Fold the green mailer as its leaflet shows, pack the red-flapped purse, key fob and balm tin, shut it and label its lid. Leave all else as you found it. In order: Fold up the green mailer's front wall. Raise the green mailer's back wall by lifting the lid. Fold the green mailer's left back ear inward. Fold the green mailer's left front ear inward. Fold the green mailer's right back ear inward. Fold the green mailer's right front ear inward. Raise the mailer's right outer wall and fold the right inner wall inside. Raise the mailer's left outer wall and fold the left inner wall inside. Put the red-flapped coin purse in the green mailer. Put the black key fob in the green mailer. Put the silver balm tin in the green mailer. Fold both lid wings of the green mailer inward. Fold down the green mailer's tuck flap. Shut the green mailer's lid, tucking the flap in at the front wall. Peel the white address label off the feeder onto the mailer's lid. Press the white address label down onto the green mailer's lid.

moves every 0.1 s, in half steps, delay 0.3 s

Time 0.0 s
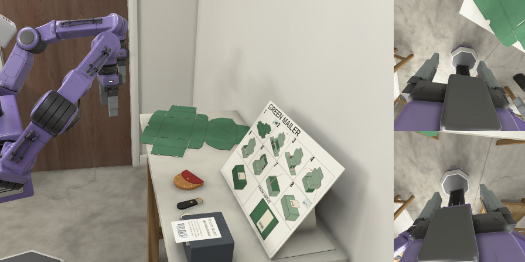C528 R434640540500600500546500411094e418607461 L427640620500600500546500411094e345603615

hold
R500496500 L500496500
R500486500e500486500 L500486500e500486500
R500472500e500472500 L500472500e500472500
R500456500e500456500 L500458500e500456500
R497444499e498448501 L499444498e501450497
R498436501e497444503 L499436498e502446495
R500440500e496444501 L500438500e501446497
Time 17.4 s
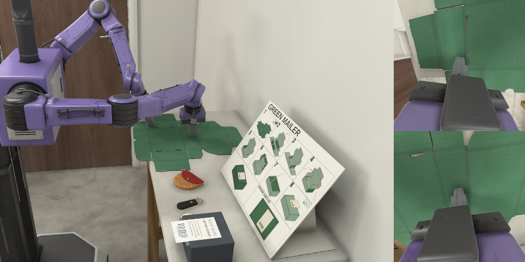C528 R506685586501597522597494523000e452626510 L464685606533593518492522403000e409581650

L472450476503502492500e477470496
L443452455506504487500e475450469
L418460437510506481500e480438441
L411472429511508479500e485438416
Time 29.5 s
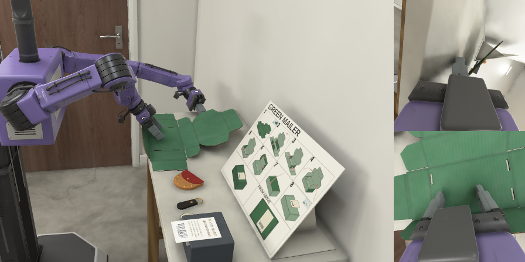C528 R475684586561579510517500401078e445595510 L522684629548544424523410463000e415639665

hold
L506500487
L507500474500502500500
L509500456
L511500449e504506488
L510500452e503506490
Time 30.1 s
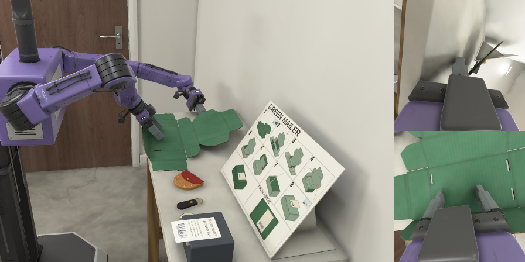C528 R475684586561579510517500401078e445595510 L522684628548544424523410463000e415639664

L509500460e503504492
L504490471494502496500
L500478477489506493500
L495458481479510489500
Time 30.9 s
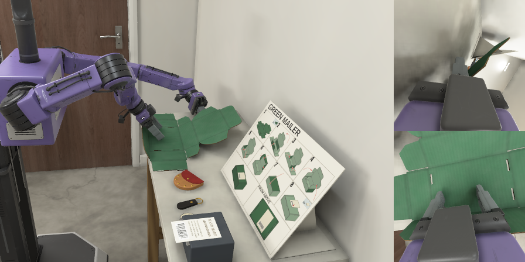C528 R475684586561579510517500401078e445595510 L523679615546536419518407469000e416641662

L436452466485540495500
L419462462490538497500
L404470461496532500500
L394484467498522501500e439502566
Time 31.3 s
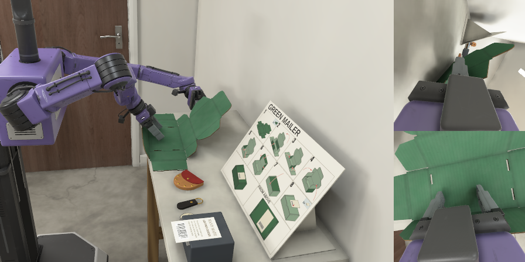C528 R475684586561579510517500401078e445595510 L516668610531520407506402481000e416642662

L388498476
L393514483
L404524485
L423528488
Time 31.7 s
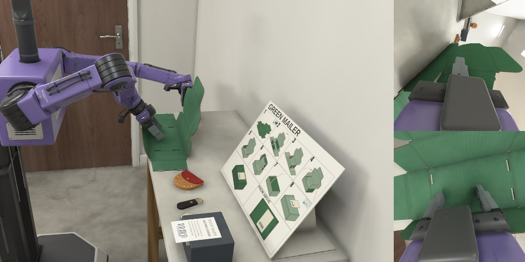C528 R475684586561579510517500401078e445595510 L499663604515517403503402483000e407641672

L446524493
L487508499
L523494504
L557484509
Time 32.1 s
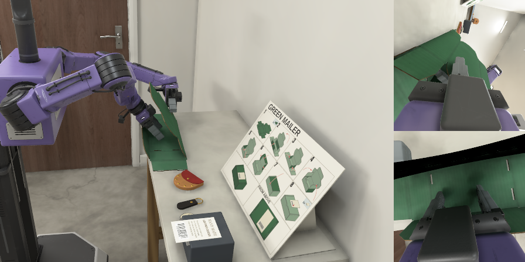C528 R475684586561579510517500401078e445595510 L483666601514517403502402483000e396642680

L577484512
L586492512
L589504514
L584518520500494500500
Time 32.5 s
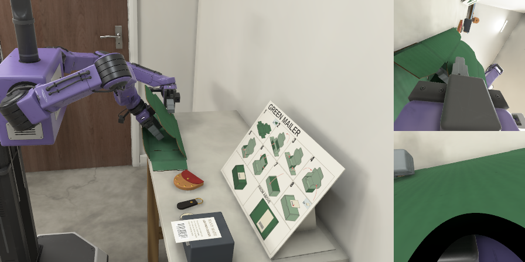C528 R475684586561579510517500401078e445595510 L487665602514517402502401483000e402641677

L579526528503488501500
L562528545511484502500e527502469
L542524561523484504500e508490493
L520518576534488506500
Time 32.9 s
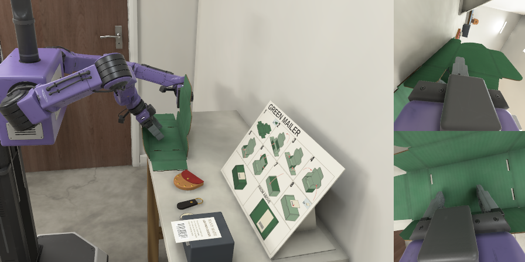C528 R475684586561579510517500401078e445595510 L502666605515517403503401483000e413642667

R497514499 L504514584541492508500
R502500499500502504500 L496514585545496511500
R507486497498502507496 L490516576545500511500
R514484486497502516500 L488520558544506509500
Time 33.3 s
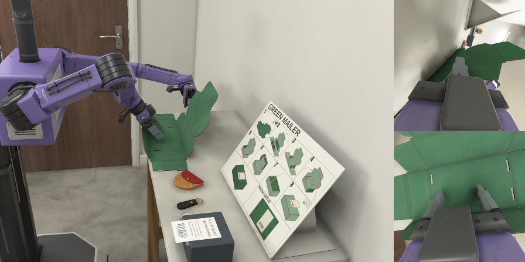C528 R475684586561579510517500401078e445595510 L508670615522531408507405469000e413638667

R519484471495502527494 L486522535541510508500
R519494459494500536500e512516442 L485520516533512507500
R518500452494500541495e513524439 L489516506524512506500
R518506452494500541500e514528446 L494512502514508503500
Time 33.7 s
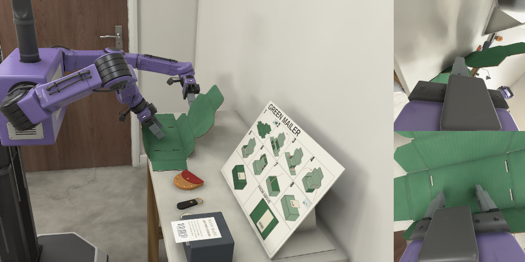C528 R476682585556582509516500401068e445594506 L506673628518556419512417446000e413631669

R517506455493500539497e511526455 L499506503
R514510463496500534500
R508514471497500527500
R504522482497500516500
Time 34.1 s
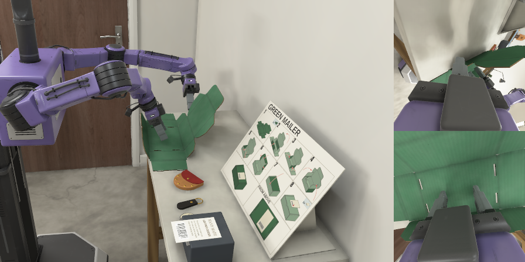C528 R479682577535593505516500401060e448598497 L505676629512567426511425434000e415629667

R503526490498500507500
R501522497
hold
hold
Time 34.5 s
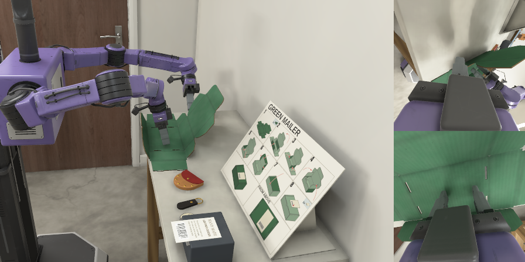C528 R481685572521598503516500401060e449602494 L505676630512567427510426434000e415629667

hold
hold
hold
L496512482503500501500
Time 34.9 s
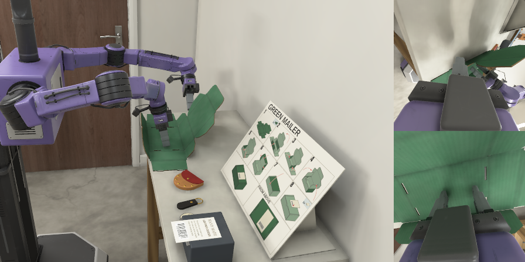C528 R481686572521598503516500401060e449602494 L504676630512567427510426434000e415629667

L491526465504500500500
L478540446507500502500
L465544442509500501500
L443526451e461500543
L428500467
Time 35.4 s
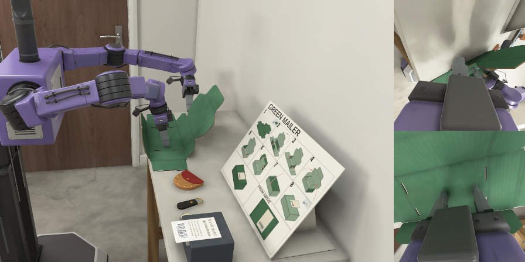C528 R481686572521598503516500401060e449602494 L503678626512568428511427432000e414629668

L427476465503494501500
L439472450508488503500
L467472440515476505500
L486480441519468506500
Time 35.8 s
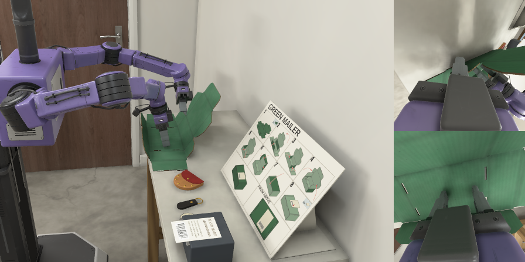C528 R481686572521598503516500401060e449603494 L493681618512571430511429430000e405627677

L500490449522462509500e509454490
L508498454521460509500
L519506459521462511500
L524512461521464511500
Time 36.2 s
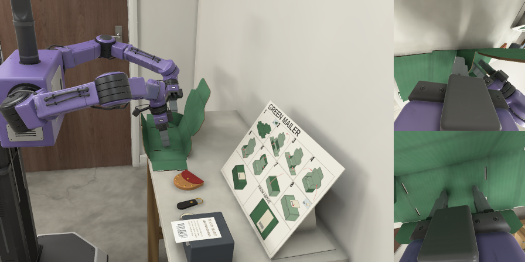C528 R481686572521598503516500401060e449603494 L487677608520577440524437426000e403619678

L528514466519470510500
L527514475514478508500
L512506491503492503500
L495498508495506498500
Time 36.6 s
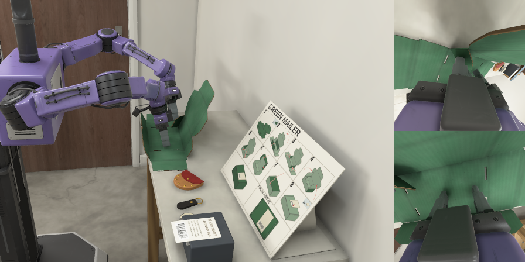C528 R481686572521598503516500401060e449602494 L490678601527586456544449427000e409611671

L481490524486520492500
L477490534483530489500
L481492539479536491500
L479496542479538491500
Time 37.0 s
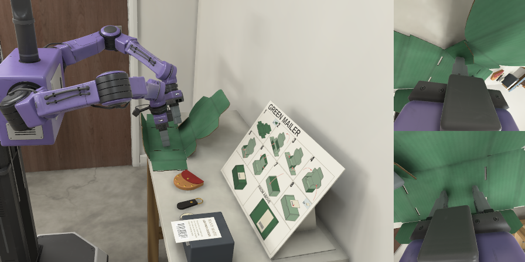C528 R481686572521598503516500401060e449602494 L491678600527587458548450427000e409611671

L467498555483540494500e458548537
L446502567488540496500
L423504574489534498500
L404506568489526498500
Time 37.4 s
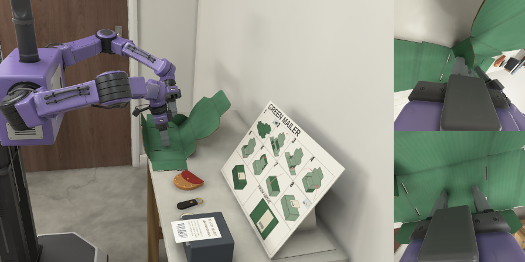C528 R481686572521598503516500401060e449602494 L487676607522580444529439426000e402619679

L390508561487516499500
L383510546487508499500
L378514522
L381516496494500502500
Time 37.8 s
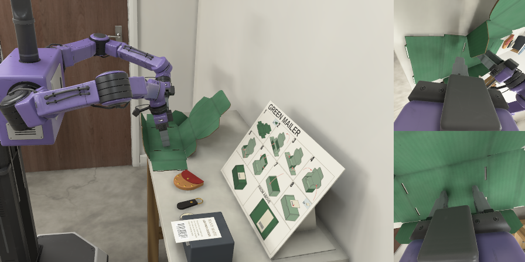C528 R481686572521598503516500401060e449602494 L473677619512575435513434426000e387623687

L401520465
L433522442
L482524434
Re501502502 L523520442e553506493
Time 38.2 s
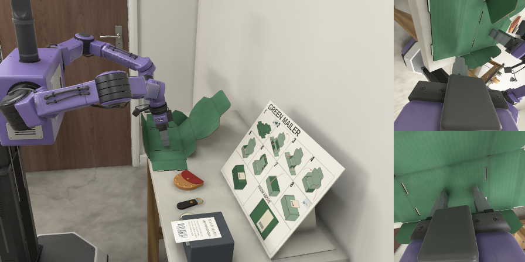C528 R481686572521598503516500401060e449602494 L452679622512571431511430430000e368625692

L559508469
L576492493
L583482488503500501500
L580480470509500501500
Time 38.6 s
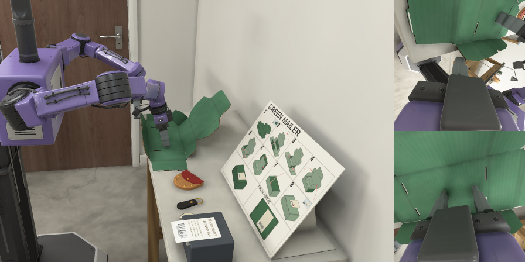C528 R481686572521598503516500401060e449602494 L449682612511571431511430430000e373626691

L566480449520500503500
L544484441529500504500
L520492439534500504500
L504500443533498503500e561466462
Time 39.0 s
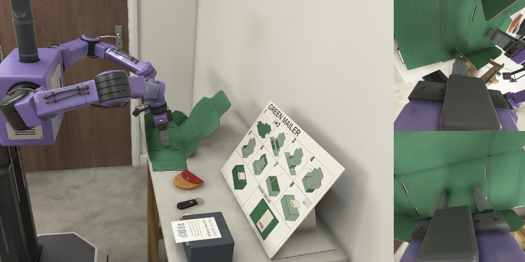C528 R481686572521598503516500401060e449602494 L462679609510573432511432428000e387623687

L490506450527498503500
L485510461518498502500
L496504489504500500500
L510498520491500499500
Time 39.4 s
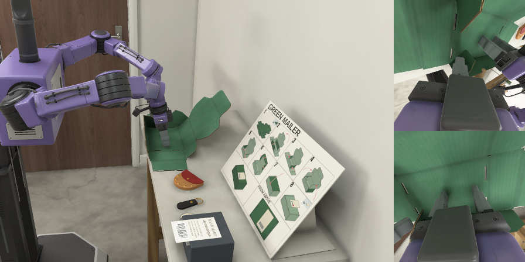C528 R481686572521598503516500401060e449602494 L465678598508585448513447416000e399617680

L517494545478500498500
R502510499500500500494 L516496558473500497510
R505496496499500503500 L514492565487500499508
R510480488500500506494e498500484 L516486565507500502508
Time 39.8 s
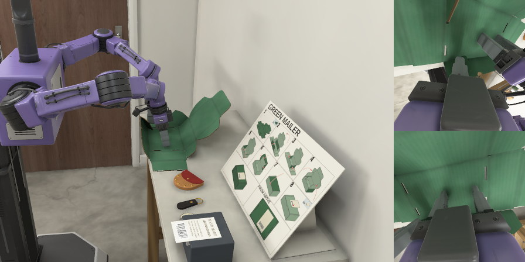C528 R481686572521598503516500401060e449602494 L465678597508586450513449415000e398617681

R521464464508500510494e495504448 L519476555527500505500
R524454440517498517494 L519466540541500506507
R526462415525498521494 L517446517545500506500e540442466
R526470405533496524494 L517432494546500504511e549434454
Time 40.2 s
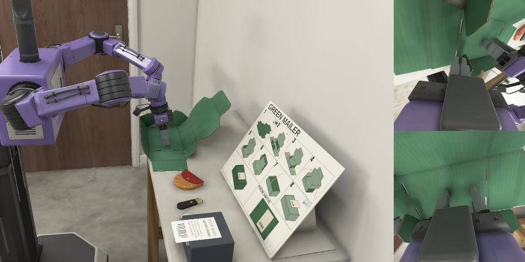C528 R482684571518598503516500401048e449602491 L467677609509583445513445418011e394618684

R528478404534498523494 L521438464545498500500e557432440
R531480407536500523494 L524454440544498492513e565432424
R537488418537504518494 L530476420544496486500e567436413
R544494430539510513494 L533492411540496481511e568444402
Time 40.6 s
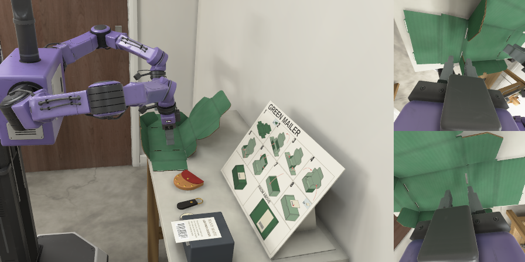C528 R487677556506598519516518403036e445607471 L470667611506595468515468406029e401607677

R552498444539516507494 L531522413533496479500e562464404
R556502455538520505494 L526550426527498481505e555486413
R564504465537522503494 L516580451e544514441
R570506476535520502494 L507596474e534532466
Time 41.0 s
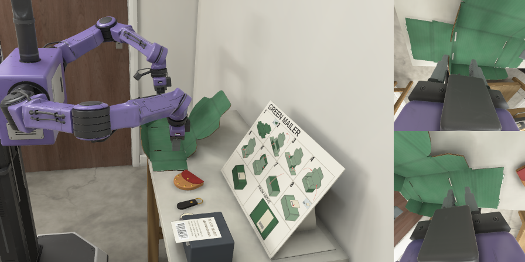C528 R493675542497591541510541409024e439615457 L476663597514599494515492402053e413597660

R581508495532514501494 L503592490501500497500e523538487
R586508512528508500494 L501578497e518538496
R576506520521504499496 L500558500e512528498
R558504519516502498497 L498544501498500501503
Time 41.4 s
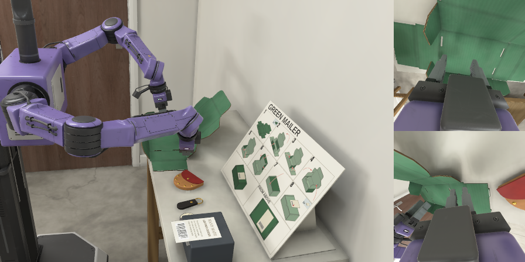C528 R505676536501580560499560420012e438622454 L478676589520598504516500401058e420601652

R535502513 L498526501
R515500507504500499497 L498514501500500500500
hold
hold
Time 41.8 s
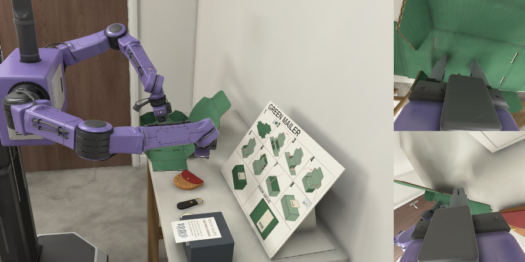C528 R517677539503571570497570429001e443626462 L479685589521598503516500401061e422604652

hold
hold
hold
hold
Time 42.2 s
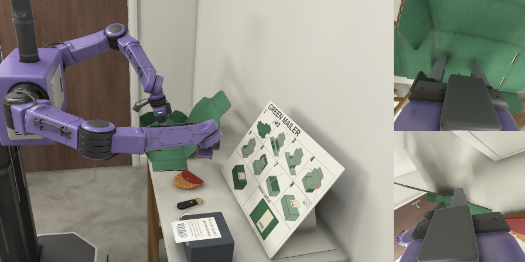C528 R518677540503571571497571429000e443626463 L479685589521598503516500401061e422604652

hold
R504502500
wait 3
R496508512500494500500
R490516525500486500500
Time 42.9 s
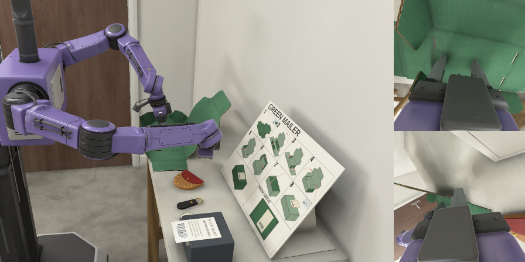C528 R519677540503571570498571429000e443626463 L479685589521598503516500401061e422604652

R485528544500476500500
R475534552500470500500
R455530540500474500500
R436518518500482500500
R425492505e473494446
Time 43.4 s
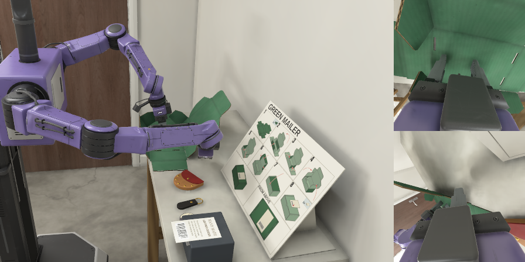C528 R517680544497571571504571429000e446628468 L479685589521598503516500401061e422604652

R424474507498498501500
R433472525494510500500
R449470541487522500500
R467476549483530500500
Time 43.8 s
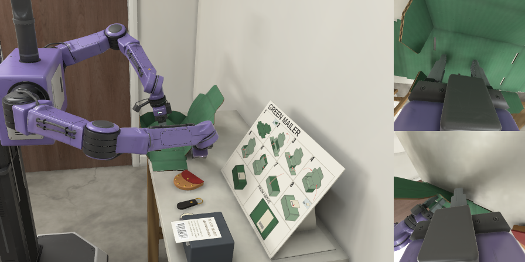C528 R506681548490571570512571430000e443628462 L479685589521598504516500401061e422604652

R482486548479534501500
R494496545477536502500
R501504542477536502500e517454539
R507510540478536504500e521458550
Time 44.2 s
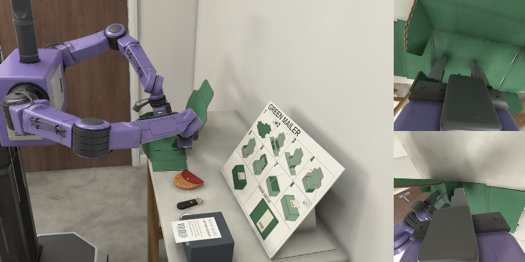C528 R497676554499576565502565424000e441620460 L479685589521598503516500401061e421604652

R511514541480532503500e521462556
R517518534482526503500e523472560
R517516528488518502500
R508508510496506501500
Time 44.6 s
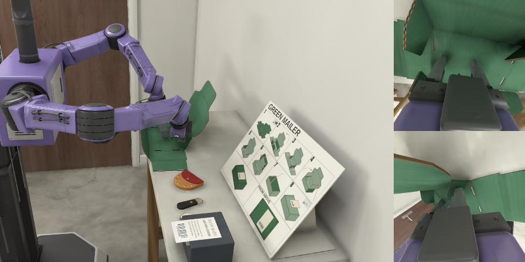C528 R497677562510584553484554417000e444612468 L479685589521598504516500401061e422604652

R496496491506494500500
R489488472514480497500
R487486460520470497500
R491488454522464496500
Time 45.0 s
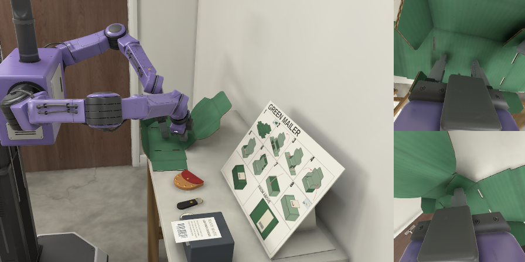C528 R499679566514588546475548416000e446610472 L479685589521598503516500401061e422604651

R494492451523462498500
R482498436519460499500
R463502418515460501500
R439506406511466500500e443532423
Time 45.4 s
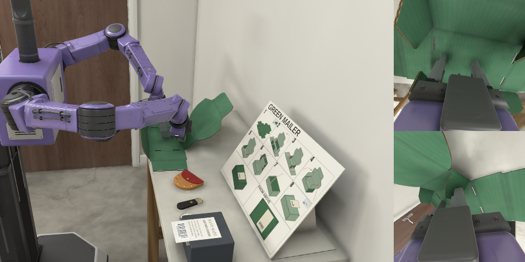C528 R496676559507581558491558419000e442616461 L479685589521598503516500401061e422604652

R423508403511474500500
R409510411511484502500
R400512422512492504500
R389514444510498503500
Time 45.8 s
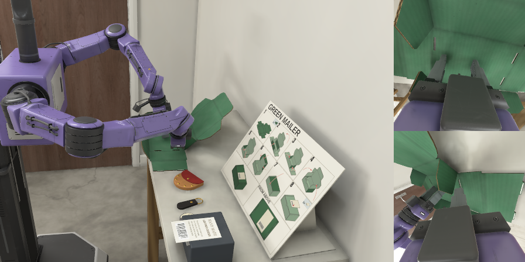C528 R489676545493576565509565425000e433622448 L479685589521598503516500401061e422604652

R383516467
R392518502
R414522532
R457524557
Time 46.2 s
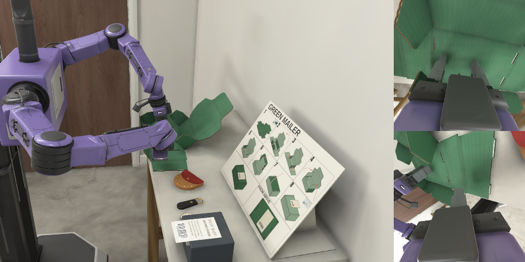C528 R472678532490571570512570430000e416624435 L479685589521598503516500401061e422604652

R502520563e551504528
R545508547e563504536
R573492528e561500537
R577480533496500501500e560490541
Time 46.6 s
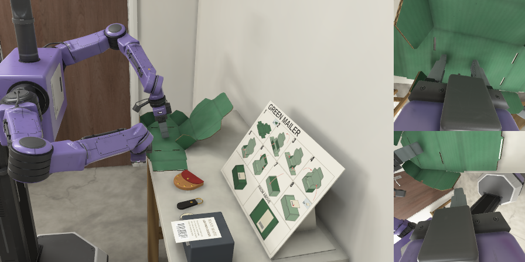C528 R458682537490571570512570430000e415625435 L479685589521598503516500401061e422604652

R568474551492500501500e570484555
R544474567482500498500
R522480571472500493500
R499492566466500494500
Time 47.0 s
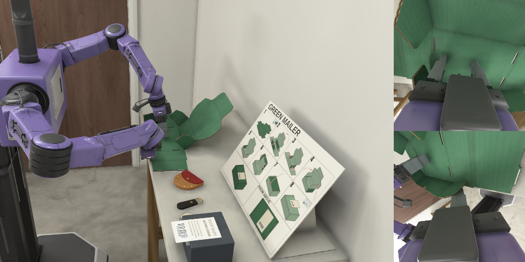C528 R469680543489572569511570429000e426624442 L479685589521598504516500401061e422604652

R485502557466502494500
R475510546473502495500
R474512533482500496500
R493506509497500499500
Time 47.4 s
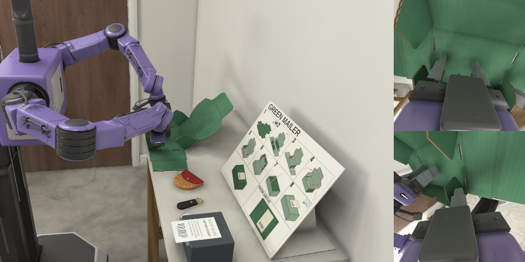C528 R472677555491582556513557419000e437617454 L479685589521598504516500401061e422604652

R515496484510500503500e486520475
R529492459523500504500
R533494445527500505510
R538496430513500501508
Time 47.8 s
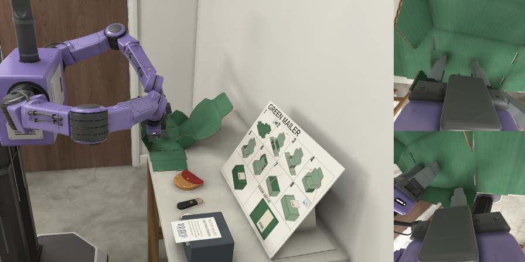C528 R469678560493587548514549414000e439614458 L479685589521598503516500401061e422604651

R543498422491500499504
R544500419471500496500
R545504421459500494513e502478506
R543508426452500492500
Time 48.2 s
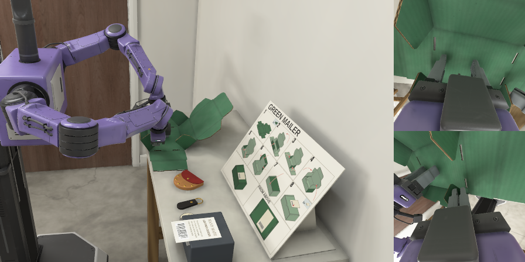C528 R475677550491581558513558420008e433619449 L479685589521598504516500401061e422604652

R542512431450500493512
R538514436452500492500
R534514442455500494506
R527510453464500494500
